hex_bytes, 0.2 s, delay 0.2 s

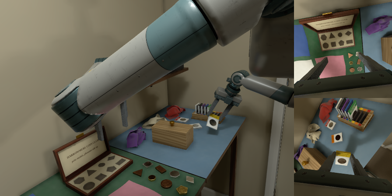R 341 475 1100, -37 87 31, 89 43 -14, 59. L -166 372 793, 0 100 0, 60 0 80, 128. Base. Camera 589, -2 30 95, 100 8 0

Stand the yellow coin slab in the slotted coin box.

91885281A8858B868C943800800800800800800000800800800
